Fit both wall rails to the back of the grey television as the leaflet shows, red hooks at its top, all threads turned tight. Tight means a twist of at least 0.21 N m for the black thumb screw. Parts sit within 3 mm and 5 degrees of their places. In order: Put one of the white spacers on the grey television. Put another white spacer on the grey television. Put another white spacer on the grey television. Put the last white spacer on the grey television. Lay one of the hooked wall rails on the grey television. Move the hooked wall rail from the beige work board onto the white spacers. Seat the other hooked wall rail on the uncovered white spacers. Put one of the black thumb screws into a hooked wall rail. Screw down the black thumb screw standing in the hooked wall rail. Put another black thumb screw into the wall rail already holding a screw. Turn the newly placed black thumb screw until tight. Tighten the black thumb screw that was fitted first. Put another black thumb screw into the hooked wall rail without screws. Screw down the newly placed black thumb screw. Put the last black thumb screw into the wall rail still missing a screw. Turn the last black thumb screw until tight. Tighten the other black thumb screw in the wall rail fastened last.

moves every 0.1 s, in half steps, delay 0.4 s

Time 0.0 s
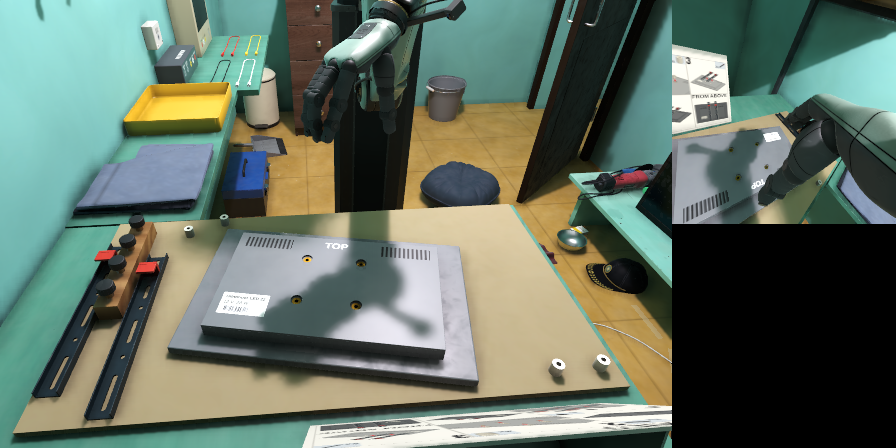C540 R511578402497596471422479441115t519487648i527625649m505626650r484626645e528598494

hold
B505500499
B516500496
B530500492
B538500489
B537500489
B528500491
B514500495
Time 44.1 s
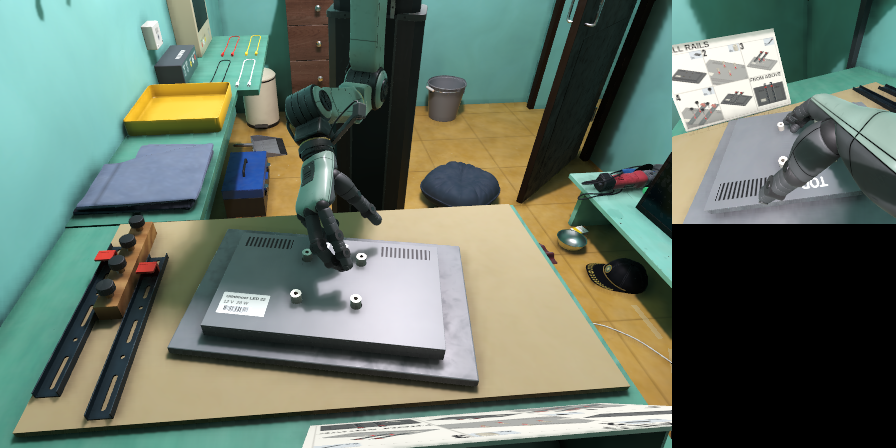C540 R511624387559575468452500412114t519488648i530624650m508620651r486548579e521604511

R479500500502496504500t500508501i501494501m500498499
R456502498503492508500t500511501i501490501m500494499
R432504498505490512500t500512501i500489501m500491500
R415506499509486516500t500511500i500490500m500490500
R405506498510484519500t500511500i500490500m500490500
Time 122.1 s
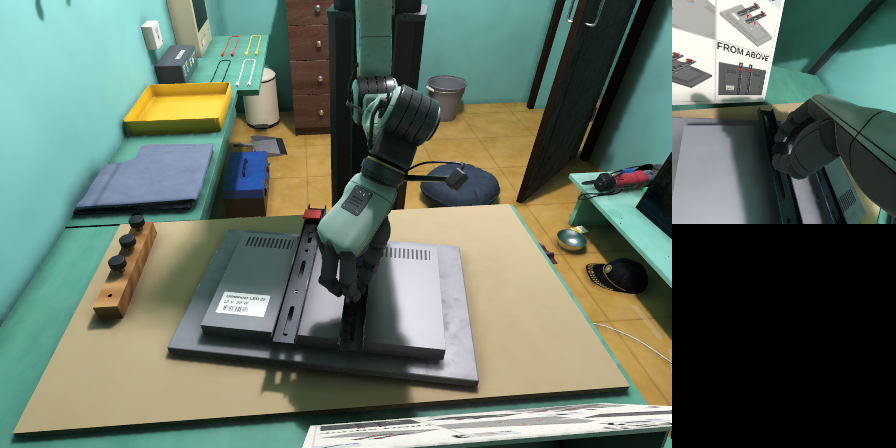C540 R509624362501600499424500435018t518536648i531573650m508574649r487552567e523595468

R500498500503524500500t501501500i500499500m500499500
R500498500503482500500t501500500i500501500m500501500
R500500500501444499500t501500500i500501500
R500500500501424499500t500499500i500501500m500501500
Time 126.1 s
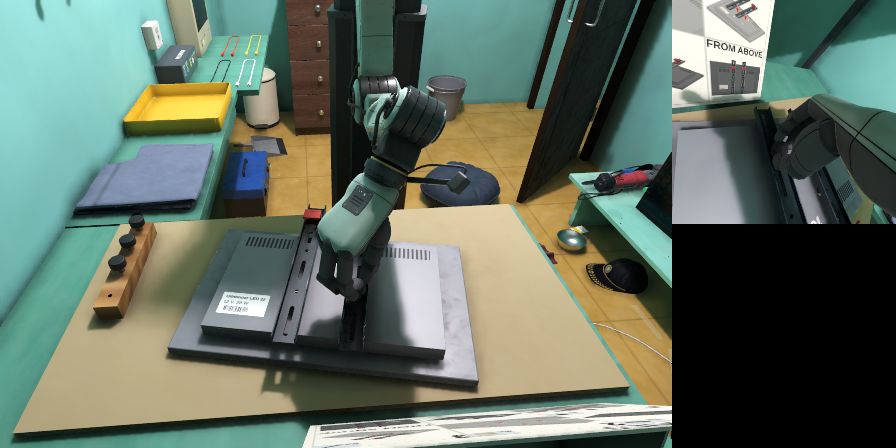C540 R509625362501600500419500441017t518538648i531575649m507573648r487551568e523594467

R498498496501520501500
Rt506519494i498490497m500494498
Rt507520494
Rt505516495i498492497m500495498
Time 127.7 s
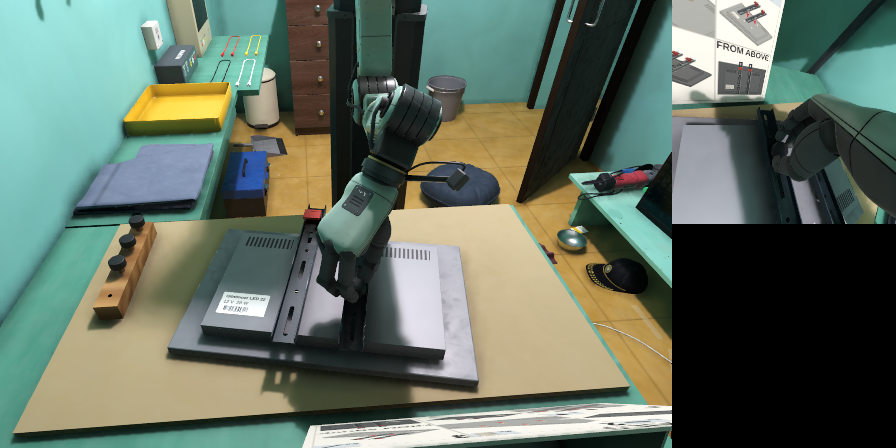C540 R509624362500600500434500425024t518534648i531578649m507577648r487551568e523594467

R500500500500432497500i500501500r500499506
R500500500501432499500r500499505
R500500500501430499500t501499501m500501501r500499505
R499500501500430497500r500499504
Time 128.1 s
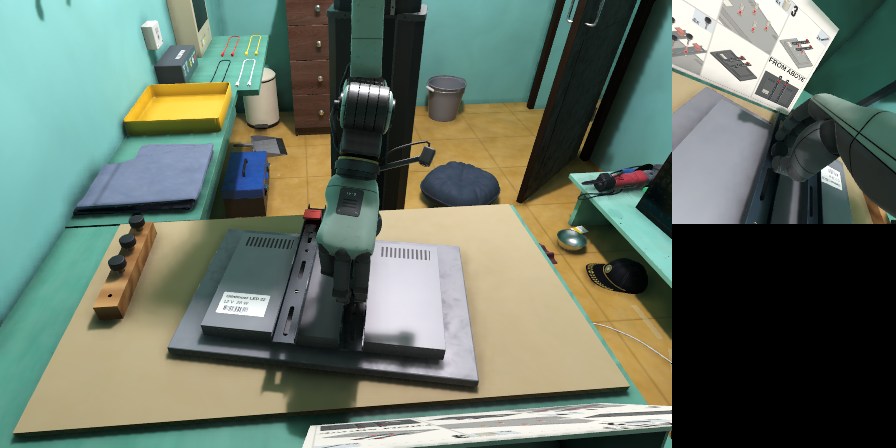C540 R509624362499600500481500402026t518534648i531579649m507578648r487550571e518597473

R497500500500428497500t501503501i500497501m500497501
R499500499501426499500t500505500m500496500
R500500500501430499500t500506500i500496500m500495500
R500500500501450499500t500504499i499497499m500498499
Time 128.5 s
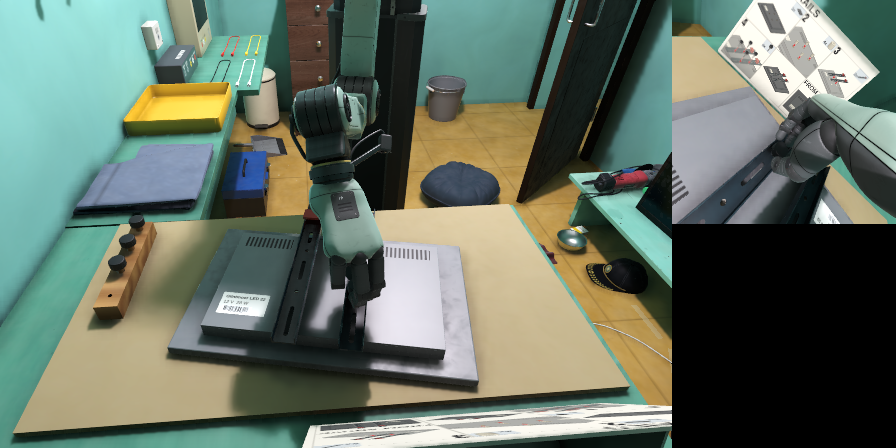C540 R509624362499600500533500406029t519532648i531580649m508580649r487548578e512595469

R500500500501476499500t501511497i499495498m500496498r500501498
R500500500501508499500t501516495i499493498m500494497r500500496
R500498500500532500500t501517495i499492498m500494498
R501498501500554500500t501518494m499493497r500500497
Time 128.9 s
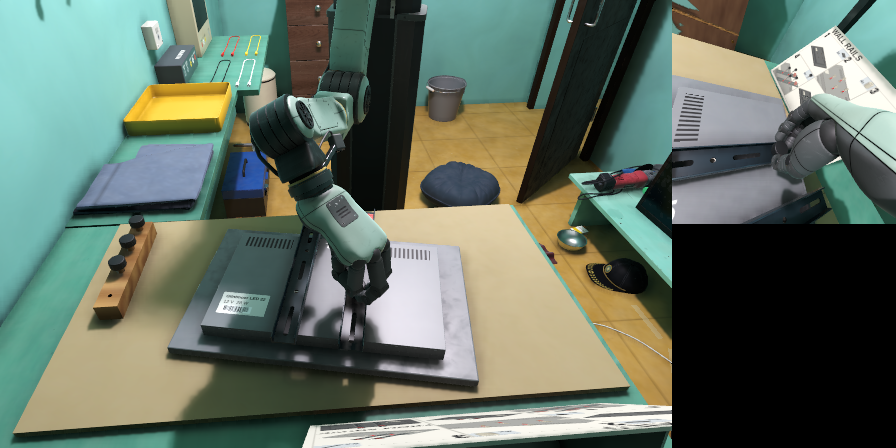C540 R509624362500600499576500435021t520536649i531577650m508575650r487548579e506589459

R503500500500570500500i498492497r500500497
R503500500500574500500t502517495i498491498r500500497
R501498499500572500500i499492498m500493498r500501497
R501498499499570501500r500501497
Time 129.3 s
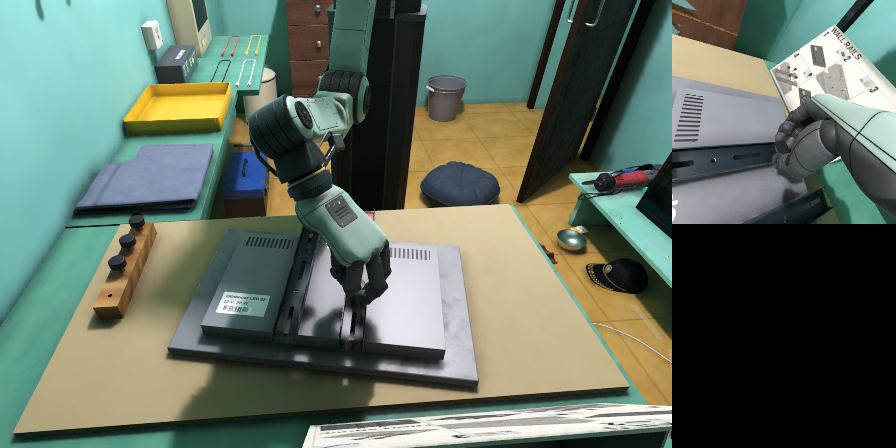C540 R509624362500600500568500427018t519538648i531575650m508574649r487548576e506589459

R501500499500568503500
R501500499501568501500t502515496i499493498m500495498r500501497
R501500499500568500500t502514496i499494498
R501500499499570501500t502513497i499495499m500496499r500501498
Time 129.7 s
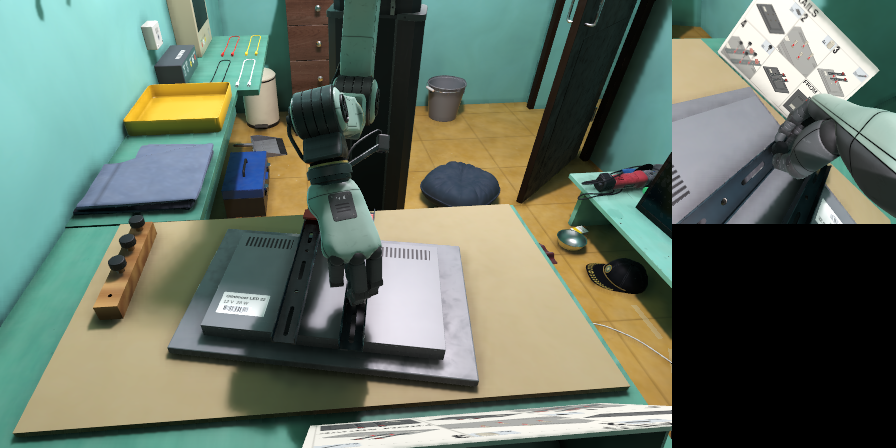C540 R509624362501600500520500402018t519537648i531575650m508574649r487549572e512595469

R501500499500570503500t502512497i499496499r500502499
R501500499501570501500t502511497m500497499
R501500499501572501500t503510498
R501500499501576501500t503509498i499497499m500497499
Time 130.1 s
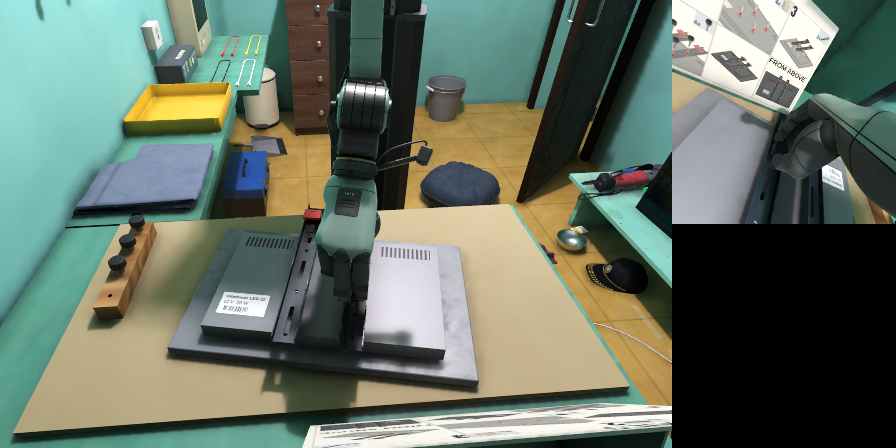C540 R509624362501600500469500405018t519537648i531574650m508574649r487550568e517597473

R500500497501580501500t503508498m500498499
R500500497501582501500
R501500499501582501500
R500500497503562500500t501504499i500499500m500499500
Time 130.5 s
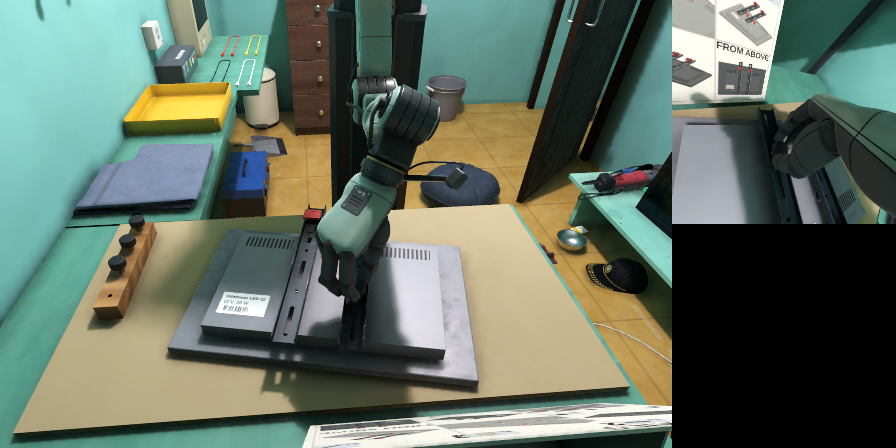C540 R509624362501600499424500435019t519537649i531575650m508574649r487552568e523595468

R499498499503524500500t500501500i500499500
R500500500501482501500t500499500i500501500m500501500
R500500500500444500500t501499500
R500500500501424499500i500502500m500501500
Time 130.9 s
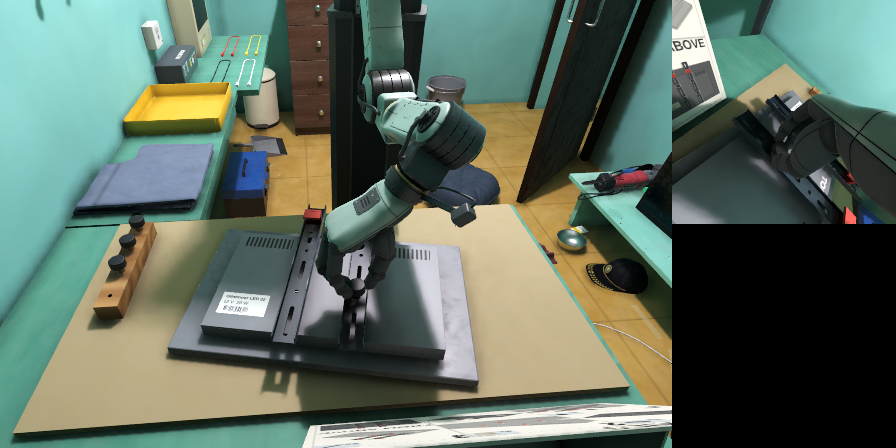C540 R509625362500600499401500490019t519537649i531575650m508575649r487552568e528587455

R499500501500422500500t500499500m500501500
R499502501500424500500t500496500i500504500m500504500
R499502501500424500500
R499500501499428499500r500499503
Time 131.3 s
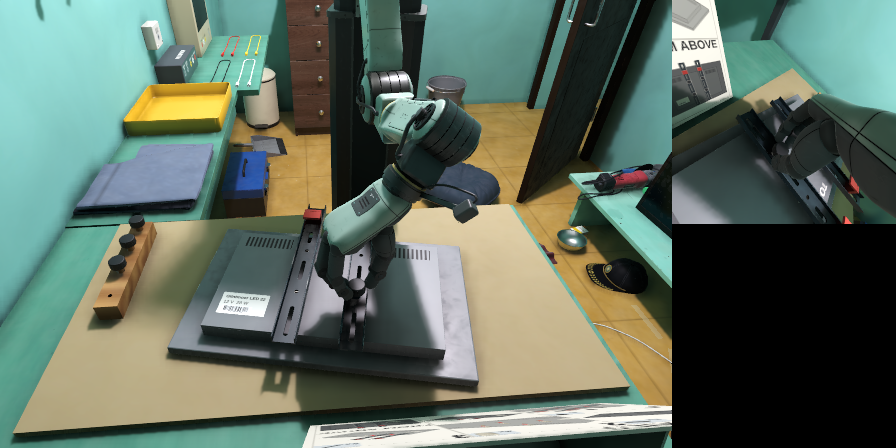C540 R509624362500600500405500468022t519535649i531576650m508576649r487552568e527588456

R499500501499430499500r500498506
R499502501499432499500t501501500r500499506
R499502501499432499500m500501500r500499506
R499502501501432499500r500499505
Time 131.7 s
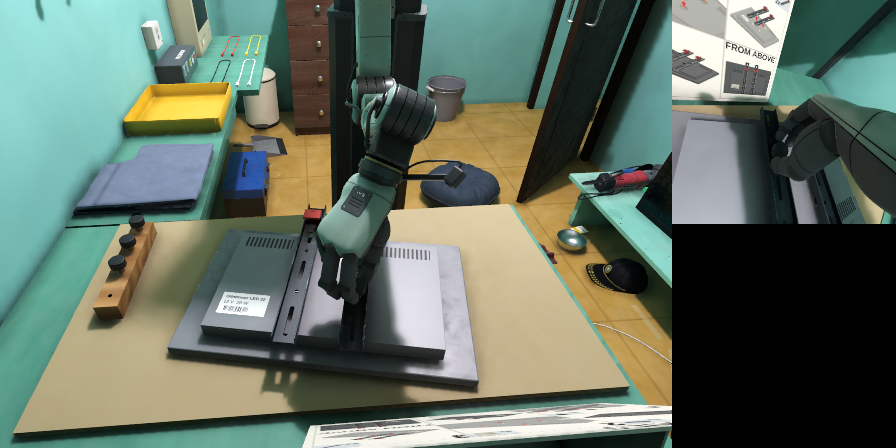C540 R509624362500600501439500421030t519531649i531580650m508580650r487552568e522595468

R499500499501432499500r500498505
R499500499500430497500
R499502501500430497500
R499500499501430499500t500503500i500497500m500498500
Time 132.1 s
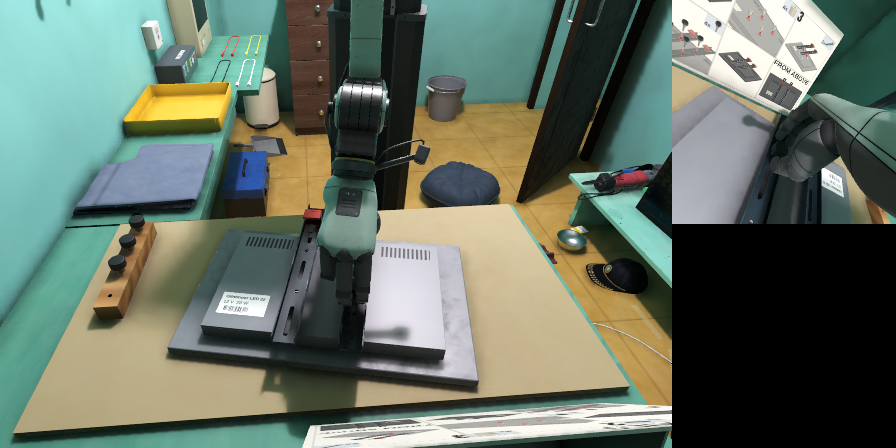C540 R509625362499600500487500401030t519532649i531580650m508580650r487550576e517597473

R499500499501426499500t500505500i500495500m500496500
R500500500501424499500t500505500i500495500m500496500
R500500500501440499500t500504500m500496500
R500498500501464499500t500506498i499498499m500499499r500500499
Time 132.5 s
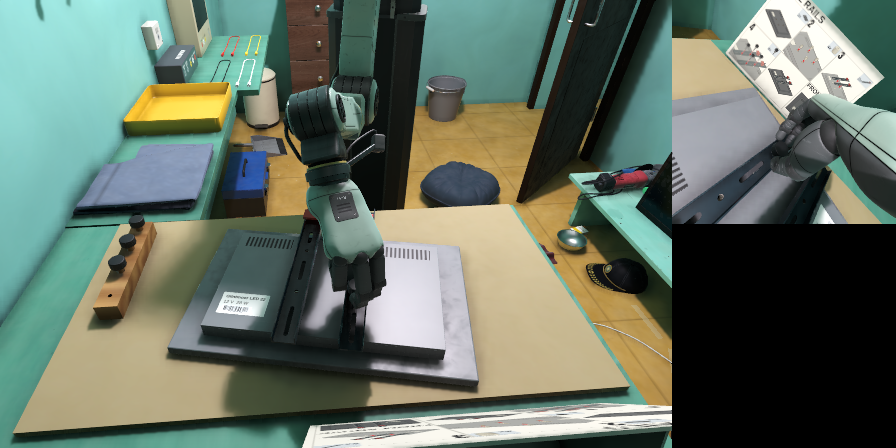C540 R509625362500600500539500408030t519532649i531580650m508581650r487548580e511595469

R500498500501492499500t501515496i499493498m500495498r500500497
R500500500501518499500t502520493i498490497m500493497r500500496
R500500500500544500500t501515495i499492497m500496498r500500496
R501500501500564500500t502516495m500496498r500500497
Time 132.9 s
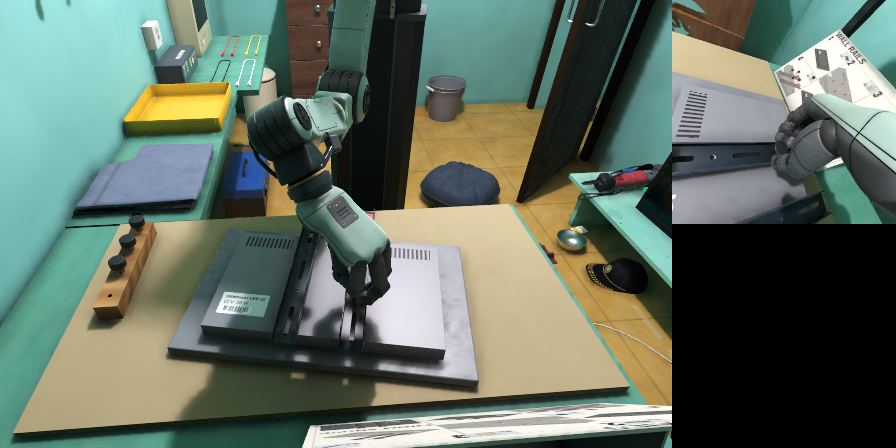C540 R509624362500600499578500437021t520535649i531576650m508576650r487548580e505588458

R503500500500572500500r500500497
R503498500500572500500t503518494i498491497m500495498r500500497
R501498499500570500500t503519494m500494498r500501497
R501498499500570500500t503520494i498490497m499493498r500501497
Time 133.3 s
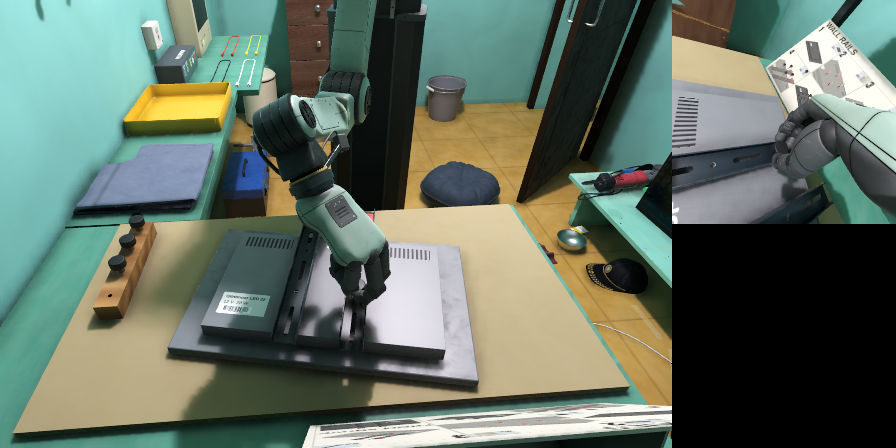C540 R509625362500600500563500423018t519538648i531575649m508574648r487548575e506590460

R501498499500570503500r500501497
R501498499500568503500
R501500499500568500500t504519494m500494498r500501498
R500500497500570500500
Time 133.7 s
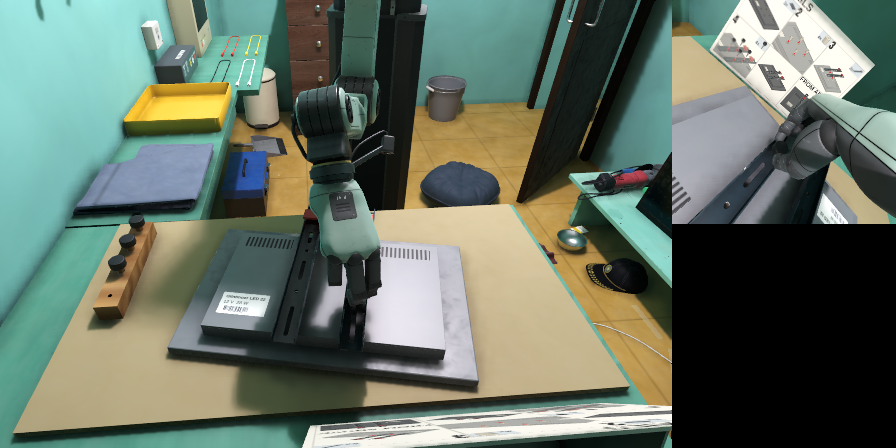C540 R509625362501600500514500401018t519538648i531575649m508574648r487549571e513596470

R500498497501572501500t504517495i499491498m500495498r500502499
R501500499501572501500t503517495
R500500497501574501500
R500500497501578501500t503516496i498492498m500496499
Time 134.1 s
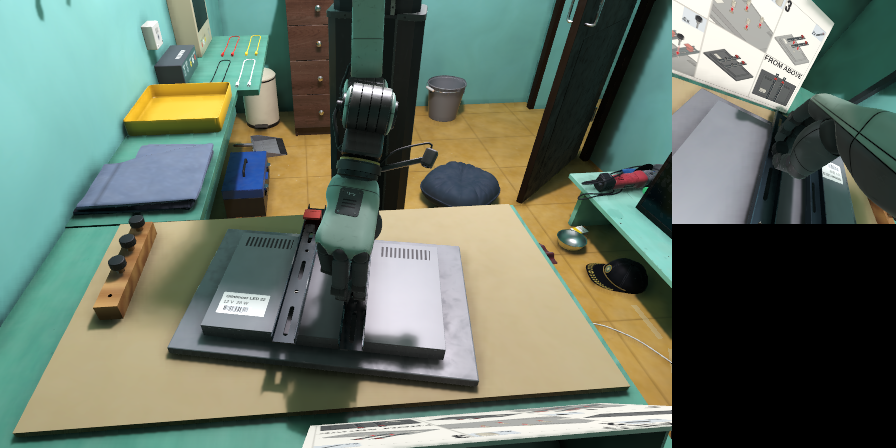C540 R509625362501600500463500407018t519538648i531575649m507574648r487550568e518597473

R500500497501580501500t503514496i499493498m500497499
R500500497501582501500t504513496i499494498
R500500497501580501500t504512497m501498499
R499498499501552501500i499495498
